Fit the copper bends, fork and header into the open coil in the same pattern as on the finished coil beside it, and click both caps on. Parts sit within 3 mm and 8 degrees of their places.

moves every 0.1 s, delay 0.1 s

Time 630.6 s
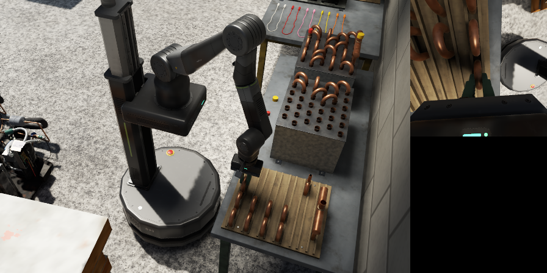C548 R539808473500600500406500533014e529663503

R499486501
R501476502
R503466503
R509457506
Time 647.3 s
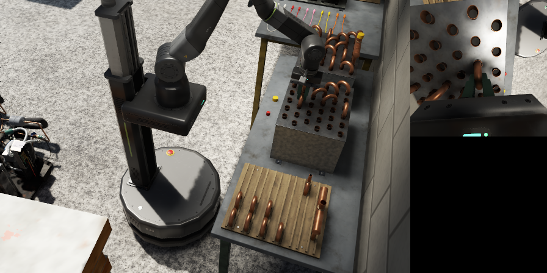C548 R597761542500600500406500533014e529641559

hold
hold
hold
hold
hold
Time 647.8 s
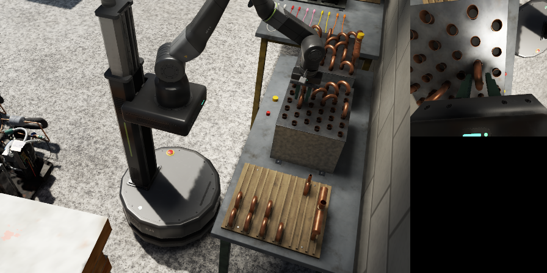C548 R596761542500600500406500533030e529642559

R499493499
R499487499
R499481499
R497477497
R493481487
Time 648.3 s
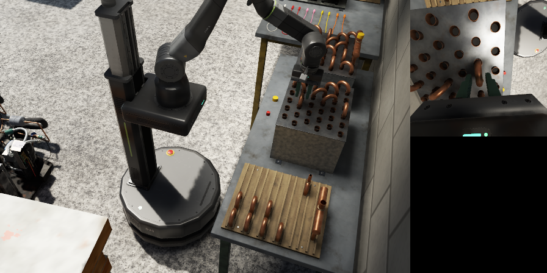C548 R597756541500600500406500533030e526640559

R489488475
R485496463
R482502456
R480507453
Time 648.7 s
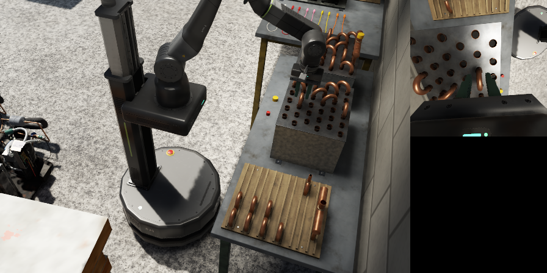C548 R593751531500600500406500533030e522637554

R480510452
R480513453
R480514454
R480515454
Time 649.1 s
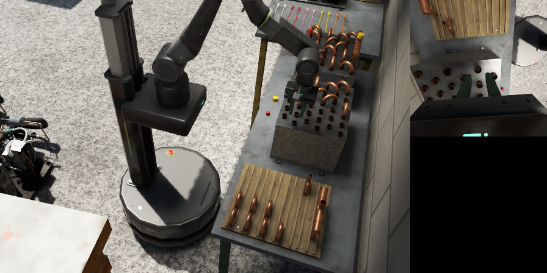C548 R585755510500600500406500533030e521638544

R480516454
R481516454
R481517455
R482519455
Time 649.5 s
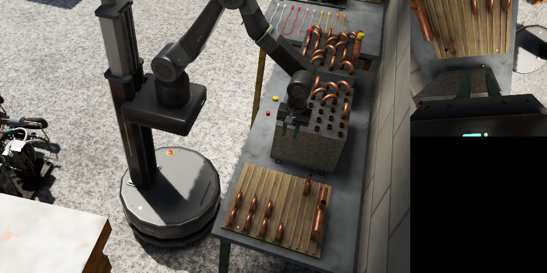C548 R575764487500600501406500533030e523643529

R482520455
R481520456
R482521457
R482523458
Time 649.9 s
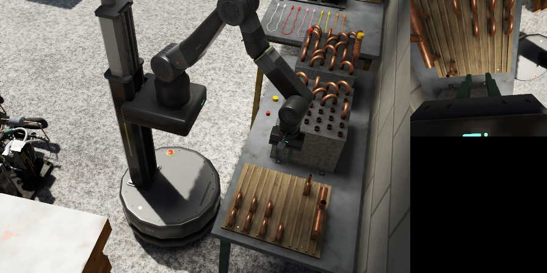C548 R568773467500600501406500533030e525651515

R483525459
R484527462
R486529467
R490527478
